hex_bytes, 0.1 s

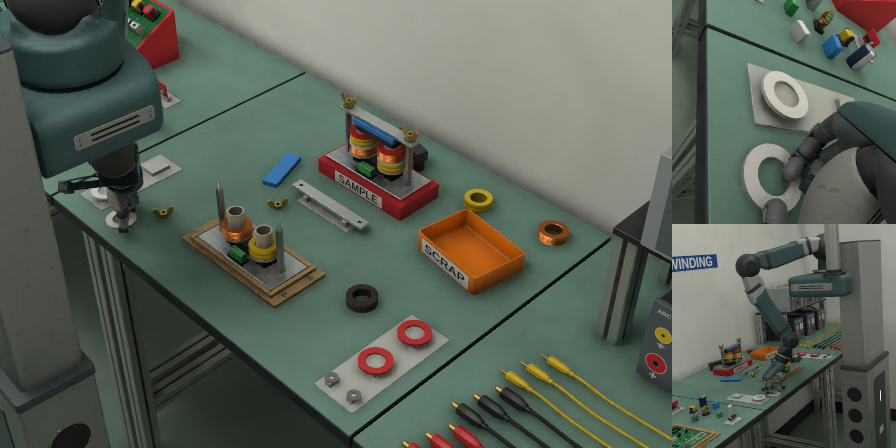R -375 1138 1429, 0 100 -8, -6 8 100, 9, tips 18 28 107, 18 62 106, 6 44 74. Base. Camera 1136, 0 62 78, 100 1 0

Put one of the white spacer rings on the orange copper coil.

800800800800800800E2880080080080180C807800800800800800800
